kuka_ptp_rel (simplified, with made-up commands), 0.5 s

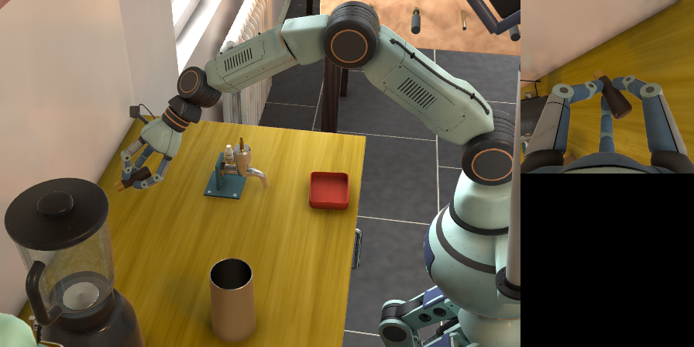R joints -1 38 75 54 33 98, 715 123 981, 54 45 -72, -52 -49 -70, 19, tips 0 -15 145, 17 7 145, -17 8 146. Torso joints 243. Base. Camera 170 1170 1906, 18 -76 -63, -97 -22 -1

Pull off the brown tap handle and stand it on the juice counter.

PTP_REL {A1 -9.86, A2 -9.32, A3 11.58, A4 -52.71, A5 -6.40, A6 18.83}
GRIP(4.0)
SET_index({index_x -1.1, index_y 1.3, index_z -1.0})
SET_middle({middle_x 1.0, middle_y 0.1, middle_z -1.0})
